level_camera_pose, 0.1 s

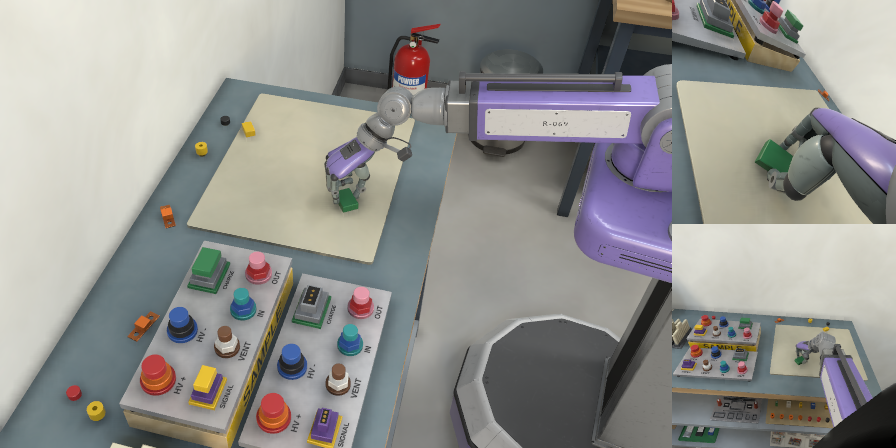R 28 1060 1093, 0 100 0, -94 0 -35, 13, tips 15 22 122, 15 67 123, 6 34 82, -8 30 74, -17 31 65. Base. Camera 1086, 1 72 69, 100 -1 0
R507765523500600500406500465013t500500500i500500500m500500500r500500500l500500500 B500500500

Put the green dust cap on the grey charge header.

R507762523500600500406500465000t501513497i502487497m500498496r500499496l501499496
